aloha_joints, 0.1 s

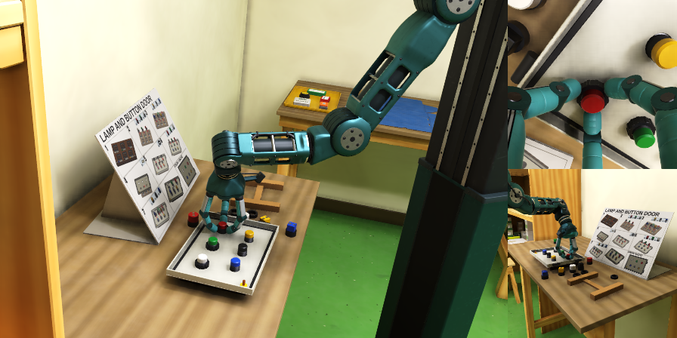R joints 12 23 64 -39 -95 -78, 466 -157 48, 1 -1 -100, 43 90 0, 26, tips 0 -21 152, 19 11 152, -18 11 152. Torso joints 844. Base. Camera 861 839 696, -38 -82 -42, -92 38 9
[0.218, 0.396, 1.125, -0.685, -1.666, -1.359, 0.18, 0.000, -0.021, 0.152, 0.019, 0.011, 0.152, -0.018, 0.011, 0.152, 0.844, 0.000, 0.000, 0.000]

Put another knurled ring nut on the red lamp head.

[0.252, 0.525, 0.905, -0.548, -1.865, -0.930, 0.08, 0.000, -0.014, 0.148, 0.010, 0.003, 0.148, -0.009, 0.003, 0.148, 0.843, 0.000, 0.000, 0.000]
